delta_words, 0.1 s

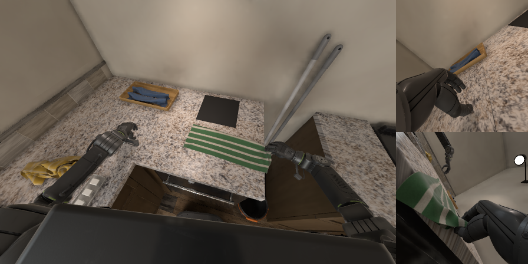R 363 616 328, -41 71 57, -74 -62 25, 0, tips 16 33 103, 19 44 106, 8 44 106, -10 39 102, -23 40 92. L -317 544 381, -3 96 29, 10 29 -95, 34, tips 12 -16 104, 18 -63 105, 3 -63 105, -11 -63 102, -23 -65 92. Base. Head 6 54. Camera 1543, 0 81 58, 100 0 0

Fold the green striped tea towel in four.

R up 4t502532482i496477489m497490494r500500500l500500500 L right 0 open 1t500499500i500500500m500500500r500500500l500500500 B500500500
